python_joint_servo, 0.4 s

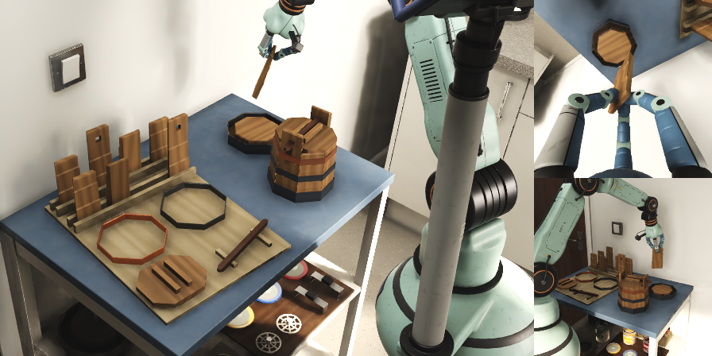R joints 19 23 86 6 45 -50, 591 -186 272, 36 -8 -93, 83 49 28, 3, tips 0 -15 146, 5 5 143, -6 5 143. Torso joints 303. Base. Camera -325 1044 1079, 47 -64 -61, -77 -63 7
arm.servo_j([0.326, 0.398, 1.498, 0.102, 0.777, -0.874])
arm.gripper.move(0.003)
arm.move_thumb(0.000, -0.015, 0.146)
arm.move_index(0.005, 0.005, 0.143)
arm.move_middle(-0.006, 0.005, 0.143)
torso.move(0.303)
base.move(0.000, 0.000, 0.000)

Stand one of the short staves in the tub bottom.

arm.servo_j([0.382, 0.565, 1.380, 0.001, 0.847, -1.043])
arm.gripper.move(0.001)
arm.move_thumb(0.000, 0.003, 0.136)
arm.move_index(-0.010, -0.006, 0.131)
arm.move_middle(0.009, -0.006, 0.131)
